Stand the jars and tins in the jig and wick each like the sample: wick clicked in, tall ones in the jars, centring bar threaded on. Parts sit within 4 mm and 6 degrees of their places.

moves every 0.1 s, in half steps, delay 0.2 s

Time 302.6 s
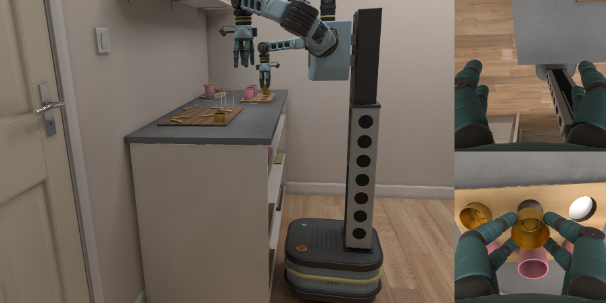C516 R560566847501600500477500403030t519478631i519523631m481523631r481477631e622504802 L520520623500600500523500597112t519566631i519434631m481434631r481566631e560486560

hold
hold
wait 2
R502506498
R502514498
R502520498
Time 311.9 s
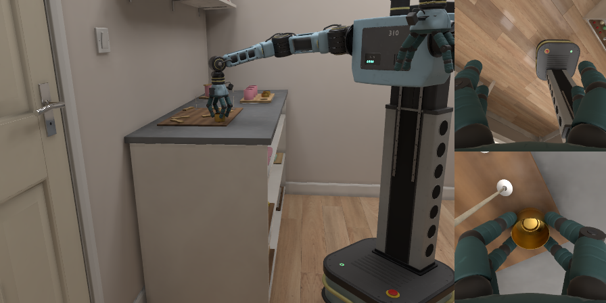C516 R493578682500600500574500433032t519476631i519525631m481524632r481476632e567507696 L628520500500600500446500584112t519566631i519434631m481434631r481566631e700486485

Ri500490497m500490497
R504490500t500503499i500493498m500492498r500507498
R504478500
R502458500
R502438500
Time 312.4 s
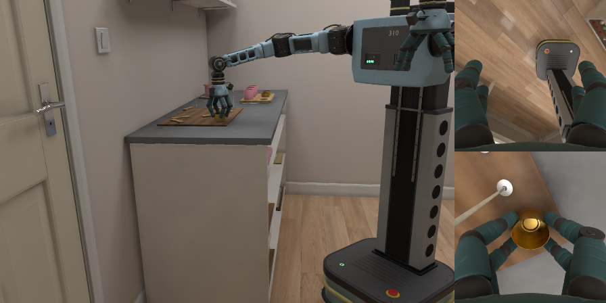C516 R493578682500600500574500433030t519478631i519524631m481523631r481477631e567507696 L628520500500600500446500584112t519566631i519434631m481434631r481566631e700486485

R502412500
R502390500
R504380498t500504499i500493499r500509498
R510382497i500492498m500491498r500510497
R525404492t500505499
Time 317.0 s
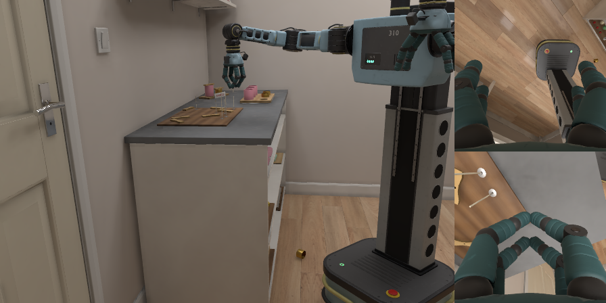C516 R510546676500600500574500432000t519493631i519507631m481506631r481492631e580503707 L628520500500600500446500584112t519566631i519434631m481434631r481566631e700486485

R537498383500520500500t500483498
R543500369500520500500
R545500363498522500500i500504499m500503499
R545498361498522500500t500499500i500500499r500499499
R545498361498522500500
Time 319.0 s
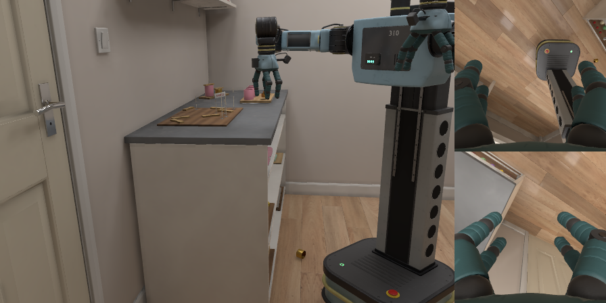C516 R537546592500600501535500406066t519458631i519541631m481541631r481459631e550502667 L628520499500600500446500584112t519566631i519434631m481434631r481566631e700486485

B499500496
B496499487
B493499477
B491499467
B488498457
B485498448
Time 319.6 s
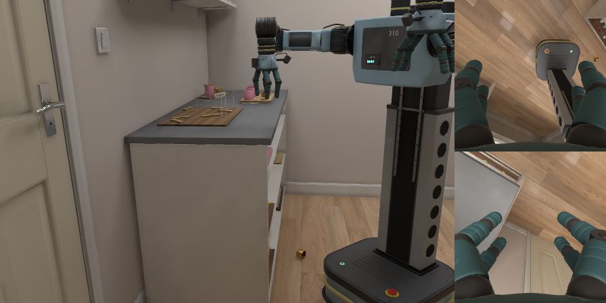C516 R537546595500600500533500405066t519458631i519541631m481541631r481459631e553502671 L626520500500600500448500585112t519566631i519434631m481434631r481566631e697486485

B483498441
B481498434
B480498427
B478498422
B477497419
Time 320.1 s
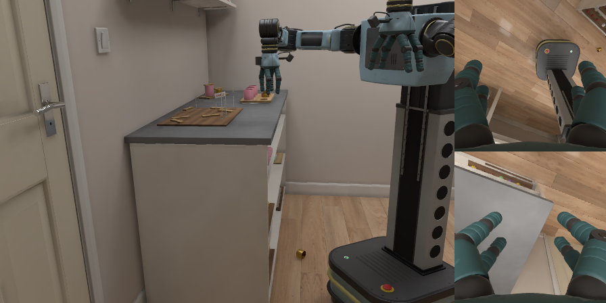C516 R543546622500600500516500401066t519458631i519541631m481541631r481459631e573502696 L614520513500600500464500593112t519566631i519434631m481434631r481566631e679486486

B476497417
B476498416
B476498416
B477498417
B478497420
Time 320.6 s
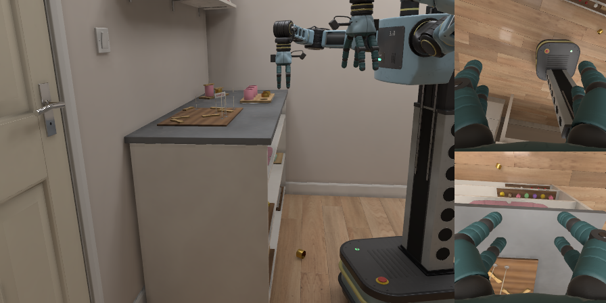C516 R564546666500600500484500401066t519458631i519541631m481541631r481459631e612502725 L597520541500600500495500600112t519566631i519434631m481434631r481566631e653486493

B479497424
B480498430
B481498436
R502498496 B484498443
B486498451
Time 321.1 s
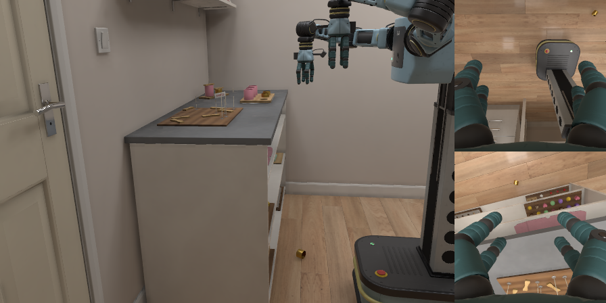C516 R591546695500600500459500409066t519458631i519541631m481541631r481459631e656502741 L591520566500600500521500598112t519566631i519434631m481434631r481566631e631486506

B489499461
B492499471
B495499480
hold
hold
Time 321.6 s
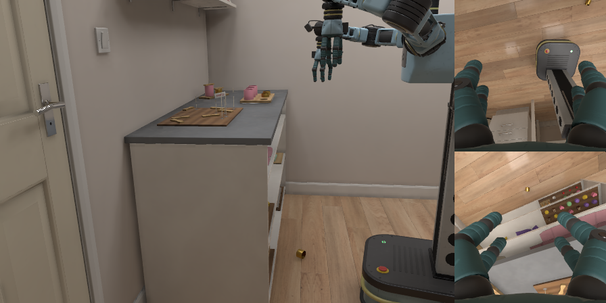C516 R615546712500600500443500418066t519458631i519541631m481541631r481459631e683502744 L590520585500600500539500592112t519566631i519434631m481434631r481566631e620486517

hold
hold
hold
hold
hold
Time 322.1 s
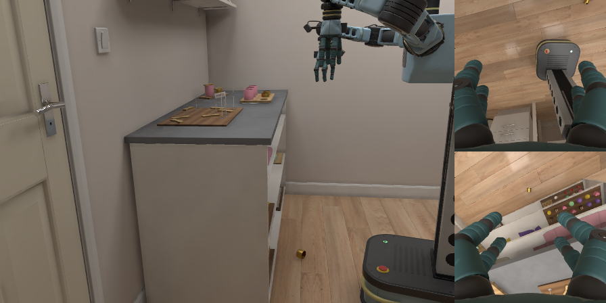C516 R617546713500600500441500419066t519458631i519541631m481541631r481459631e686502744 L590520586500600500540500592112t519566631i519434631m481434631r481566631e619486518

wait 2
R502502500 L502502500
R502506500e498508500 L502506500e500506502
R502514500e498516500 L502514500e498516502
R502524500e498526500 L502522500e500524502
R502532498e498534500 L502532498e498532500
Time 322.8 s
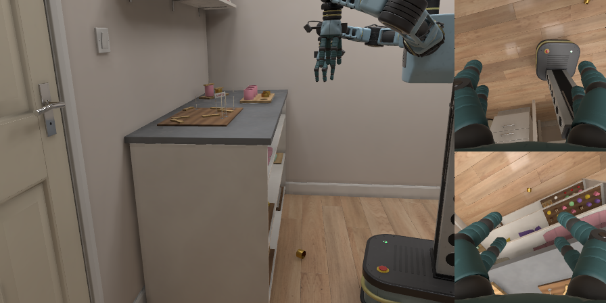C516 R617546713500600500441500419066t519458631i519541631m481541631r481459631e686502744 L590520586500600500540500592112t519566631i519434631m481434631r481566631e619486518

R502540498e498540500 L502540498e500538500
R502548498e498548500 L504548498e500546500
R502556500e500554500 L504556500e500554500
R502562500e500560500 L502562500e498560500
R502560500e500558500 L502562500e498558500
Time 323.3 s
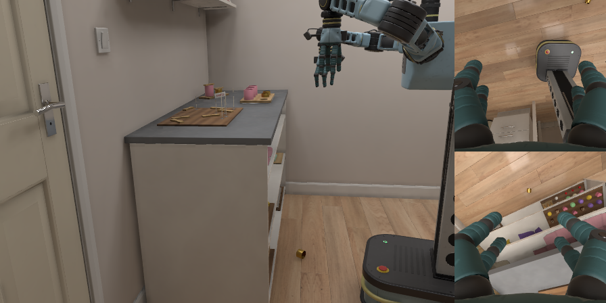C516 R617552713500600500441500419066t519458631i519541631m481541631r481459631e686509744 L590526586500600500540500592112t519566631i519434631m481434631r481566631e619493518

R502556500e500554500 L502556500e498554500
R502552500e500552500 L502552500e500550500
R502554500e498554500 L502554500e500552502
R502554500e498556500 L502554500e500554502
R502558500e498560500 L502558500e498558502
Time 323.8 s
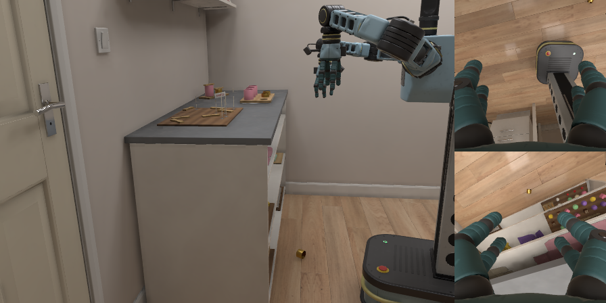C516 R617564713500600500441500419066t519458631i519541631m481541631r481459631e686520744 L590539586500600500540500592112t519566631i519434631m481434631r481566631e619505518

R502556498e498558500 L502554498e498556500
R502550498e498550500 L502550498e500550500
R502550498e498550500 L502550498e500550500
R502550500e498550500 L502550500e500550502
R502554500e498556500 L502554500e498554502
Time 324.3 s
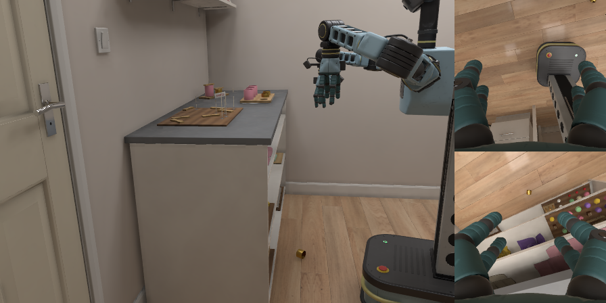C516 R617576713500600500441500419066t519458631i519541631m481541631r481459631e686532744 L590550586500600500540500592112t519566631i519434631m481434631r481566631e619516518

R502554500e498554500 L502554500e498552502
R502548500e498552500 L502550500e498550502
R502548500e498550500 L502548500e500548502
R502552500e498554500 L502552500e500552502
R502558500e498558500 L502556500e500558500
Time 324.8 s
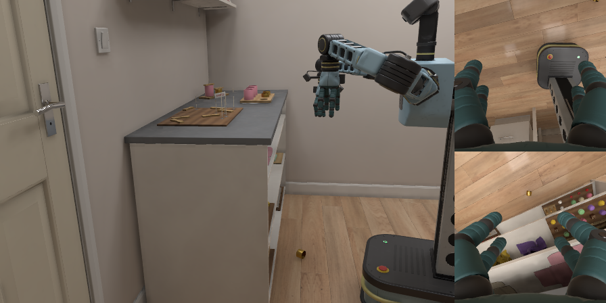C516 R617588713500600500441500419066t519458631i519541631m481541631r481459631e686542744 L590562586500600500540500592112t519566631i519434631m481434631r481566631e619527518

R502558500e498560500 L502558500e498558502
R502554500e498556500 L502554498e498556500
R502548500e498550500 L502548498e500550500
R502552498e498552500 L502550498e500550500
R502548498e498550500 L502548500e500548502
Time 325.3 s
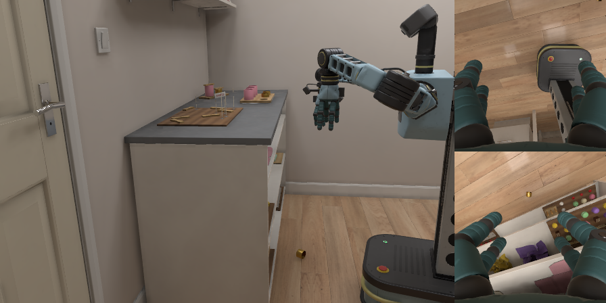C516 R617599713500600500441500419066t519458631i519541631m481541631r481459631e686554744 L590573586500600500540500592112t519566631i519434631m481434631r481566631e619538518

R502552500e498554500 L502552500e498552502
R502548500e498550500 L502548500e498550502
R502548500e498550500 L502548500e500550502
R502550500e498552500 L502550500e500550502
R502554500e498556500 L502554500e500554502
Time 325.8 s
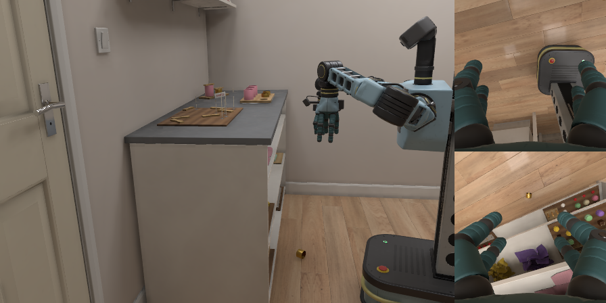C516 R617608713500600500441500419066t519458631i519541631m481541631r481459631e686564744 L590583586500600500540500592112t519566631i519434631m481434631r481566631e619549518

R500558500e498560500 L502558500e500558500
R500560500e498560500 L502560500e498560500
R500554498e498556500 L502556500e498556500
R502552500e500552500 L502552498e500552500
R502550500e500552500 L502550498e500552500
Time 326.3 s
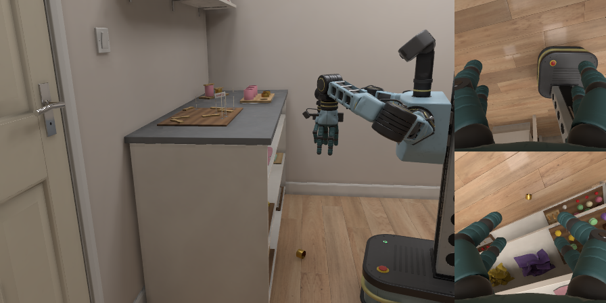C516 R617619713500600500441500419066t519458631i519541631m481541631r481459631e686576744 L590594586500600500540500592112t519566631i519434631m481434631r481566631e619560518

R502552500e500554500 L502550500e500552500
R502554500e498554500 L502554500e498552502
R502550498e498550500 L500550500e500548502
R502550498e498552500 L502552500e500552502
R502550500e498554500 L502550500e500554502
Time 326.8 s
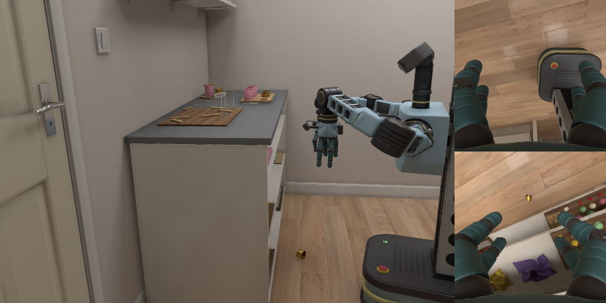C516 R617631713500600500441500419066t519458631i519541631m481541631r481459631e686586744 L590606586500600500540500592112t519566631i519434631m481434631r481566631e619571518

R502550500e498558500 L502548500e498556502
R500544500e498554500 L500542500e498550502
R500536500e498544500 L502536500e500540502
R502526500e498530500 L502528498e500530502
R502518500e498520500 L502518498e500520500
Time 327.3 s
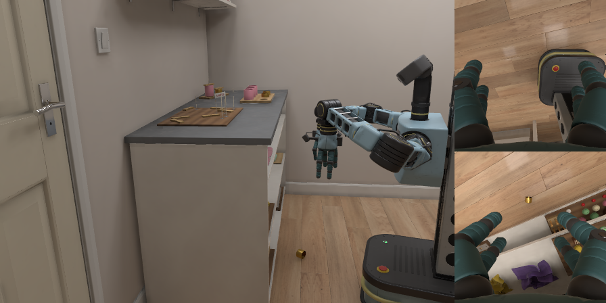C516 R617642713500600500441500419066t519458631i519541631m481541631r481459631e686597744 L590616586500600500540500592112t519566631i519434631m481434631r481566631e619582518

hold
L502504500
hold
hold
hold
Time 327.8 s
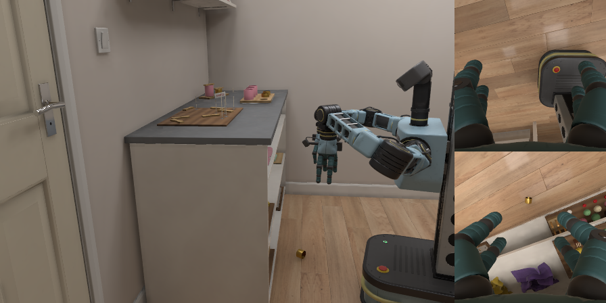C516 R617645713500600500441500419066t519458631i519541631m481541631r481459631e686602744 L590620586500600500540500592112t519566631i519434631m481434631r481566631e619586518

hold
R502506500e500506500 L500504500e500506502
R502514500e500514500 L500514500e500514500
R502526500e498526500 L500526500e500526500
R500536500e498538500 L502536500e500536500
R500548500e498550500 L502548500e500548500
R500558500e498558500 L502558500e500558500
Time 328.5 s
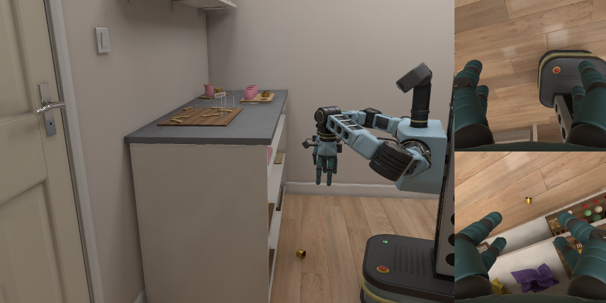C516 R617647713500600500441500419066t519458631i519541631m481541631r481459631e686603744 L590621586500600500540500592112t519566631i519434631m481434631r481566631e619588518

R502568498e500564500 L502568500e500564498
R502572498e500564500 L502572498e500566498
R502566500e500562500 L502566498e500562498
R500556500e500556500 L502558500e500556500
R500556500e500558500 L500556500e498556502
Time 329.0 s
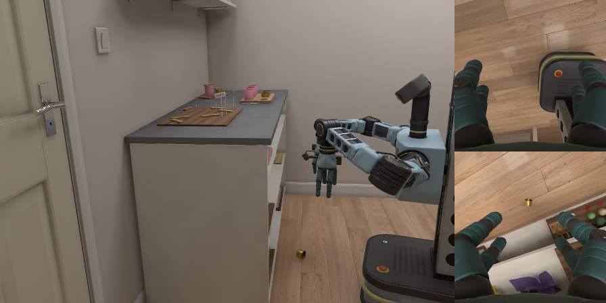C516 R617660713500600500441500419066t519458631i519541631m481541631r481459631e686615744 L590634586500600500540500592112t519566631i519434631m481434631r481566631e619599518

R500554500e498556500 L500554500e498556502
R502556500e500558500 L500556500e498556500
R502550500e500552500 L502550500e500550500
R502550500e500550500 L502548500e500550500
R500552500e498552500 L502550500e500552500
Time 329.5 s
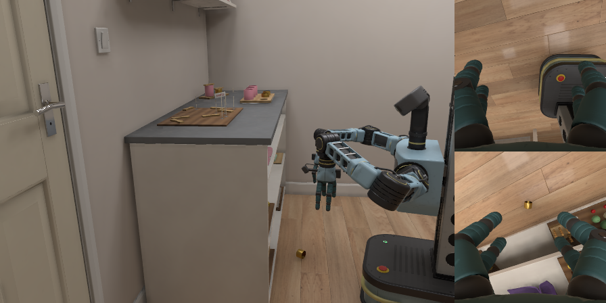C516 R617672713500600500441500419066t519458631i519541631m481541631r481459631e686627744 L590646586500600500540500592112t519566631i519434631m481434631r481566631e619611518

R500552500e498554500 L502552500e500554502
R500556500e498558500 L502558500e500556500
R502554500e500556500 L502554500e500556500
R502556500e500558500 L500556500e500558500
R502558500e500558500 L500558500e500558500
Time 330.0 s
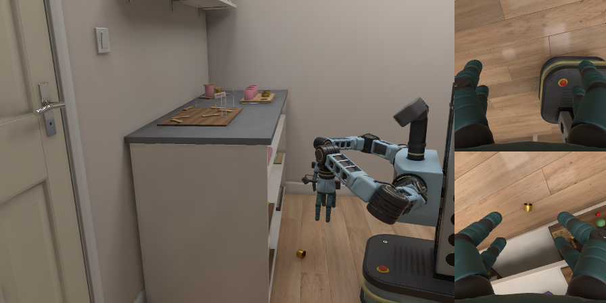C516 R617683713500600500441500419066t519458631i519541631m481541631r481459631e686637744 L591657586500600500540500592112t519566631i519434631m481434631r481566631e619622518

R500558498e498560500 L500558500e500560500
R500560498e498560500 L502560498e500560500
R500558500e498560500 L502556498e500558500
R502556500e500558500 L502556500e500556500
R502552500e500556500 L500552500e498554502
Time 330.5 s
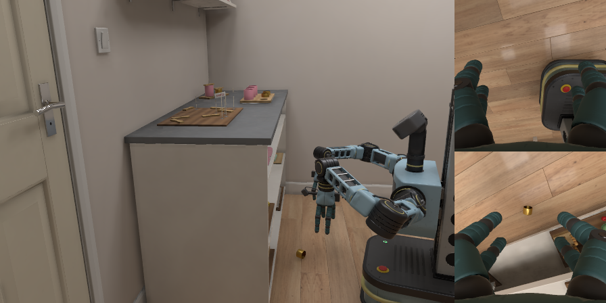C516 R617695713500600500441500419066t519458631i519541631m481541631r481459631e686649744 L590669586500600500540500592112t519566631i519434631m481434631r481566631e619634518

R502546500e500552500 L500546500e498550502
R500538500e498546500 L500538500e500546502
R500526500e498534500 L502526500e500532502
hold
hold
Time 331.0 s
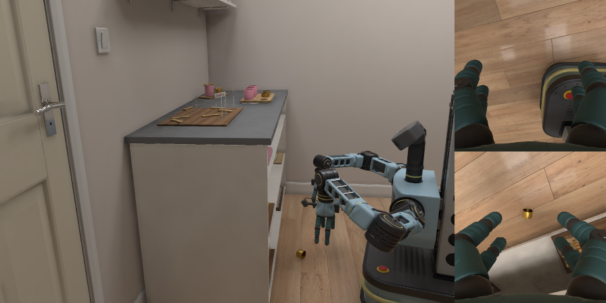C516 R617705713500600500441500419066t519458631i519541631m481541631r481459631e686661744 L590680586500600500540500592112t519566631i519434631m481434631r481566631e619645518

hold
R502502500500496500500
R502502500500482500500
R502500500500464500500
R500500500500446500500
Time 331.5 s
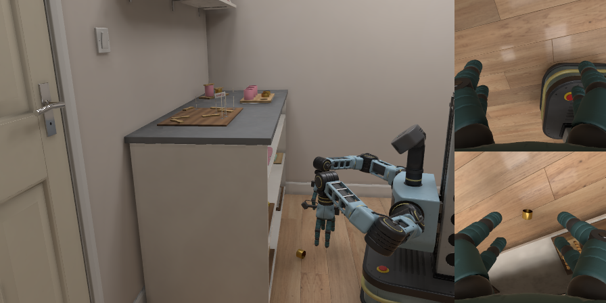C516 R617707713500600500442500418066t519458631i519541631m481541631r481459631e686663744 L591681586500600500540500592112t519566631i519434631m481434631r481566631e619647518

R500500500500434500500
R500500500500424500500
R500500500500418500500
R500500500500412500500
R502500500500406500500
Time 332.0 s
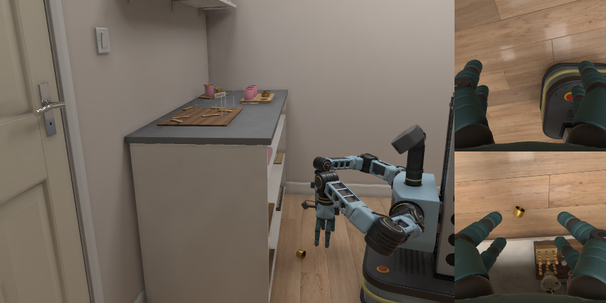C516 R617707713500600500480500402066t519458631i519541631m481541631r481459631e686663744 L591681586500600500540500592112t519566631i519434631m481434631r481566631e619647518

R502500500500402500500
R502498500500398500500
R500498498500396500500
R500498498500394500500
R500500500500394500500e500494498
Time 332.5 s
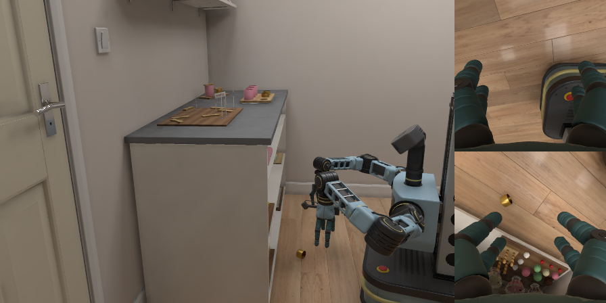C516 R617707713500600500540500408066t519458631i519541631m481541631r481459631e686664744 L591681586500600500540500592112t519566631i519434631m481434631r481566631e619647518

R500500500500394500500
R500500500500394500500
R502500500500396500500
R502500500500398500500
R502502500500404502500
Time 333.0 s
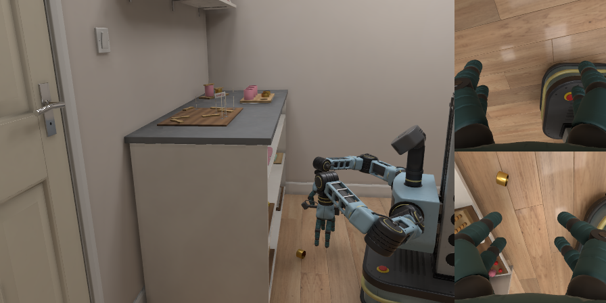C516 R617707713501600500592500461066t519458631i519541631m481541631r481459631e685664744 L591681586500600500540500592112t519566631i519434631m481434631r481566631e619648518

R498510502504430502500
R494524506508456505500
R487550513517474507500
R480574519523478512500
R476594522531476516500
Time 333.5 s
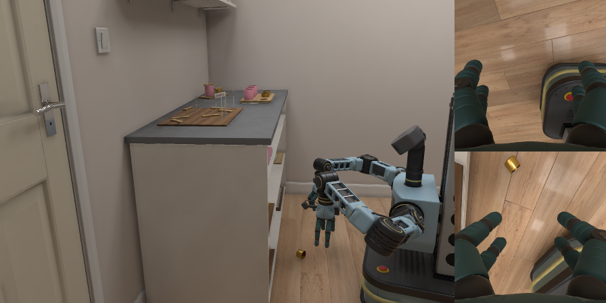C516 R617708713499600502598500519066t519458631i519541631m481541631r481459631e686665744 L591681586500600500540500592112t519566631i519434631m481434631r481566631e619648518

R472604526533474519500
R472610526534474521500
R472610528534472521500
R472612528536472523500e496536494
R472612528536472523500e493536491
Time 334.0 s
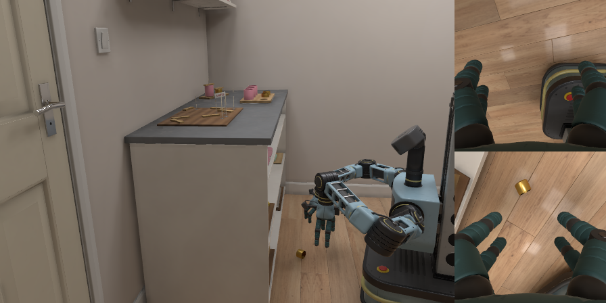C516 R611729719486597522592505538066t519458631i519541631m481541631r481459631e685670744 L591681586500600500540500592112t519566631i519434631m481434631r481566631e619648518

R472612528536472523500
R474612528536472521500
R474612528536472521500
R474612526534472521500
R476600524531474518500
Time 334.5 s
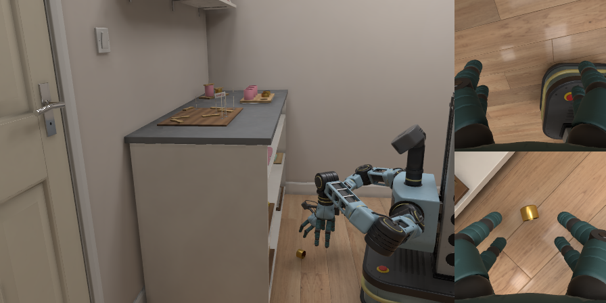C516 R605749724469587539583505555066t519458631i519541631m481541631r481459631e683678742 L591681586500600500540500592112t519566631i519434631m481434631r481566631e619647518

R479590516527476518500e468528477
R481576511523480516500e432486471
R487562509519484512500e411454465
R489540515515490509500e411448461
R495520518e440460471
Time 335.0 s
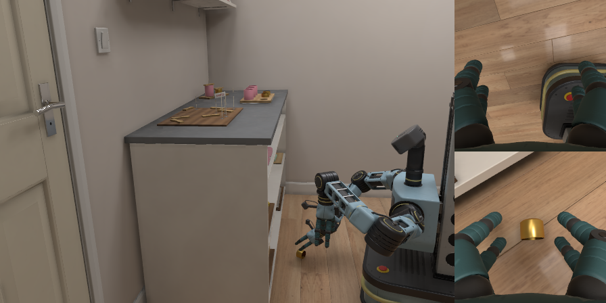C516 R599770729451572549572502569066t519458631i519541631m481541631r481459631e677686737 L591681586500600500540500592112t519566631i519434631m481434631r481566631e619647518

R497506512504498502500e469480484
Re490490495
hold
R500498500
hold
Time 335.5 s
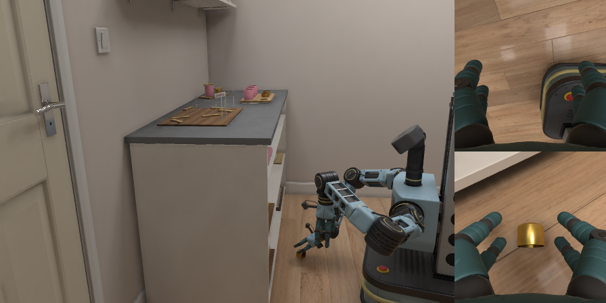C516 R598775731446567551568500573066t519458631i519541631m481541631r481459631e666679732 L591681586500600500540500592112t519566631i519434631m481434631r481566631e619647518

R500510500e489500491
R502526500500498500500e476500480
R502542500500496500500e463504467
R502550500e463512463
R500550500e471520466
R500544500e478526470
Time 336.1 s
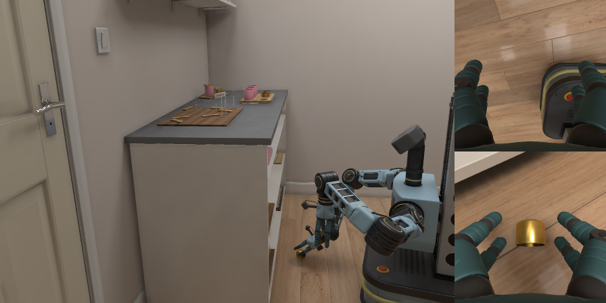C516 R598780731445567550567500574066t519458631i519541631m481541631r481459631e663679729 L591681586500600500540500592112t519566631i519434631m481434631r481566631e619647518

R498532500
R500516500
hold
hold
hold
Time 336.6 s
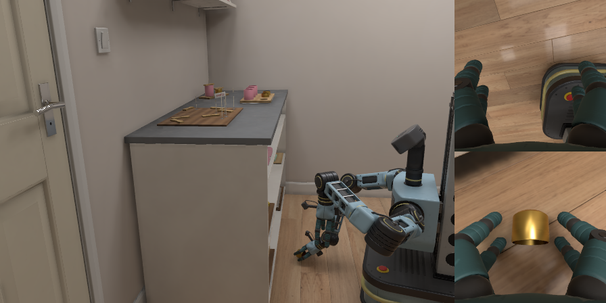C516 R598787731445567550567500574066t519458631i519541631m481541631r481459631e659683724 L591681586500600500540500592112t519566631i519434631m481434631r481566631e619647518

hold
hold
hold
R500500500
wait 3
Rt500505500i500494500m500495500r500506500
hold
Rt500505500
Rt500505500i500495500m500495500r500505500
Rt500505500i500495500m500495500r500505500
Rt500505500i500495500m500495500r500505500
